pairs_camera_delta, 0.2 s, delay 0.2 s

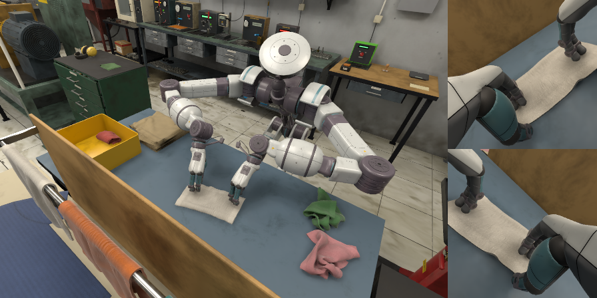R -118 163 1087, -7 84 54, -19 52 -83, 41, tips 22 27 153, 30 88 155, 6 89 154. L 61 210 1045, -9 83 56, 48 -45 75, 40, tips 21 -28 153, 30 -88 154, 6 -89 154. Base. Camera 825, 5 -79 -61

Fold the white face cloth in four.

R: position x=-1 y=+6 z=+4 rotation rx=+0.1 ry=-0.1 rz=+0.0 thumb thumb_x=+0 thumb_y=-1 thumb_z=+0 index index_x=+0 index_y=+0 index_z=+0 middle middle_x=+0 middle_y=-1 middle_z=+0 | L: position x=+0 y=+5 z=+4 rotation rx=-0.2 ry=-0.1 rz=+0.1 grip=+1 thumb thumb_x=+0 thumb_y=+0 thumb_z=+0 index index_x=+0 index_y=+0 index_z=+0 middle middle_x=+0 middle_y=+0 middle_z=+0 | base forward=+0 left=+0 turn_left=+0.0
